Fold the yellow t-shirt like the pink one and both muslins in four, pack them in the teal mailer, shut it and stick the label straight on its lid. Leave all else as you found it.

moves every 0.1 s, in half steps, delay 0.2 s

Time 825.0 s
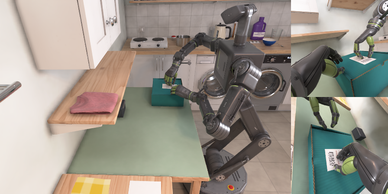C530 R548668591500600499435499424019t515529624i520563625m504563625r487566622l472567609e612599664 L549662555461558572569570481017t514469625i521438625m504437625r488437621l472435609e585652439

R476504502 Lt499509501
R476506502t498500500
R476506502i501502501m500504502
R476504504t499500501i501503501
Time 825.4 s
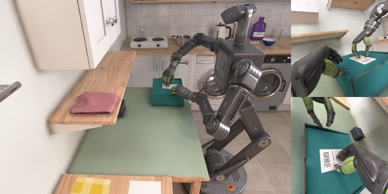C530 R543667591499600499435499424019t514530624i521564625m504564625r487566622l472567609e609600663 L549662555461558572569570481017t515470624i521438625m504437625r488437621l472435609e585652439

R476504504 Lt499508501
R476506502m499504502
R476506502t499500500
R476506502 L501504498
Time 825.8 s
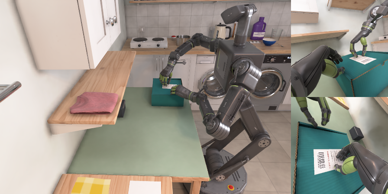C530 R538667592499600499435499424021t515529625i521565626m504565625r487566622l472567609e606600662 L549662555461558572569570481017t515470624i521438625m504437625r488437621l472435609e585652439

R478506502t498501499m500504501 Lt499507501
R478506504i499500500
R478504504 L500504500t498507502
R478504502500500500500t499501499m500502501
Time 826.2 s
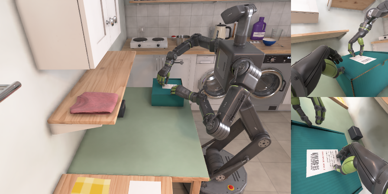C530 R534667592499600499435499424022t515528625i522566626m504565625r487566622l472567609e603600661 L549663554461558572569570481017t515469624i521438625m504437625r488437621l472435609e585652439

R481506497
R489506489m500502501
R495506483i500501500
R498506478
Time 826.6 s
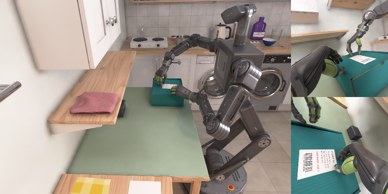C530 R529667592499600499435499424021t514529624i521565626m504565625r487566622l472567609e600601659 L549663554461558572569569481016t515469624i521438625m504437625r488437621l472435609e585652439

R500506475t501502500
R501506475t502503500
R501506475i501501500
R501506475t504504500i501500500
